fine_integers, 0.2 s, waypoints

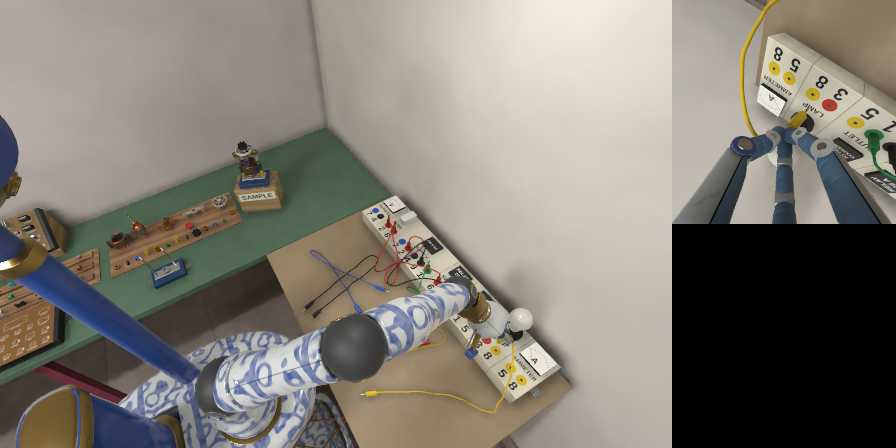R 691 -170 173, 48 -33 -82, 15 94 -29, 0, tips 0 -6 148, 4 4 149, -7 5 149. Base. Camera 233 -305 1052, 24 60 -76, 88 -47 -10
69121,-17017,17273,1006,25836,-4432,0,0,-553,14832,384,438,14861,-698,523,14867,0,0,0

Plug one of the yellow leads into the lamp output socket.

69926,-17062,15012,1132,25767,-4420,264,0,652,14202,-976,-567,13934,737,-425,13929,-3,8,2
